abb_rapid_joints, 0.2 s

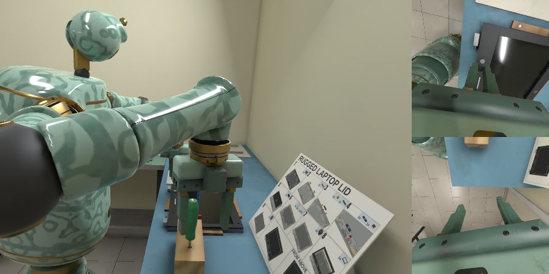R joints 130 82 -106 129 -121 122 -93, 360 -362 236, 1 0 -100, 99 13 1, 66. L joints 86 66 -88 133 -134 105 115, 367 267 97, 0 1 -100, 99 -15 0, 12. Torso joints 287. Base. Camera 258 -793 488, 21 96 -21, 98 -20 7
T_ROB_R: MoveAbsJ [129.9,82.5,-105.7,128.5,-120.6,122.4,-93.2], vmax, fine, tool0;
T_ROB_R: g_MoveTo 65.8;
T_ROB_L: MoveAbsJ [85.9,66.4,-88.1,132.7,-134.4,104.7,114.9], vmax, fine, tool0;
T_ROB_L: g_MoveTo 12.3;
Set_torso [286.7];
Set_base [0.0,0.0,0.0];

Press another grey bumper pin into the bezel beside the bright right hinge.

T_ROB_L: MoveAbsJ [85.7,56.8,-87.8,133.1,-136.1,107.5,119.4], vmax, fine, tool0;
T_ROB_L: g_MoveTo 0.0;
Set_base [0.0,-0.1,0.0];
